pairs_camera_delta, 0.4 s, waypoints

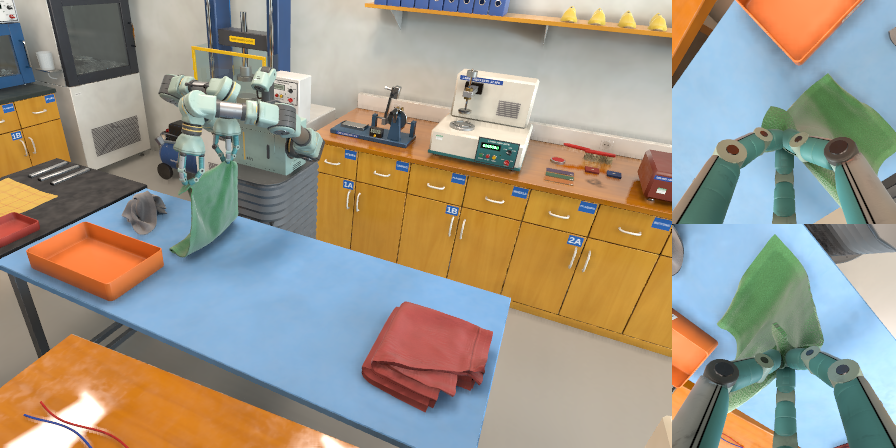R -389 -231 1642, -10 91 41, 98 17 -13, 4, tips 0 -10 147, 10 5 146, -6 6 147. L -479 -138 1472, -21 94 27, -76 -33 57, 0, tips 0 5 145, 4 -4 146, -12 -7 146. Base. Camera 940, 5 -87 -50

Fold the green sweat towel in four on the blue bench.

R: position x=+46 y=+62 z=+7 rotation rx=+2.2 ry=+0.7 rz=-1.1 grip=+40 thumb thumb_x=+0 thumb_y=+34 thumb_z=-25 index index_x=-38 index_y=-21 index_z=-37 middle middle_x=+36 middle_y=-23 middle_z=-39 | L: position x=+48 y=+61 z=+7 rotation rx=+6.1 ry=+2.3 rz=-4.0 grip=+44 thumb thumb_x=+0 thumb_y=-30 thumb_z=-24 index index_x=-34 index_y=+22 index_z=-38 middle middle_x=+37 middle_y=+21 middle_z=-35 | base forward=+0 left=+0 turn_left=+0.0
